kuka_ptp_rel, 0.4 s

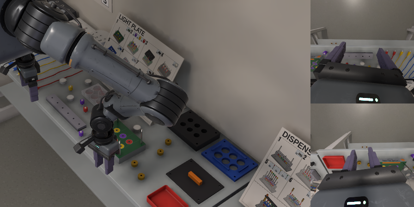R joints 54 53 -117 118 -44 -43 131, 203 -245 138, 0 0 -100, -17 99 0, 36. L joints -38 2 2 119 -14 -81 3, 203 245 137, 0 0 -100, 17 99 0, 94. Torso joints 728. Base. Camera -443 -1210 1381, 51 57 -64, 77 -63 4

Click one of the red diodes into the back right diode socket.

R: PTP_REL {A1 -0.18, A2 -0.05, A3 -0.09, A4 0.07, A5 0.13, A6 -0.14, A7 0.03}
L: PTP_REL {A1 -0.29, A2 0.00, A3 0.09, A4 0.10, A5 -0.03, A6 0.10, A7 -0.03}
SET_base({forward 101.2, left -37.4, turn_left -0.07})
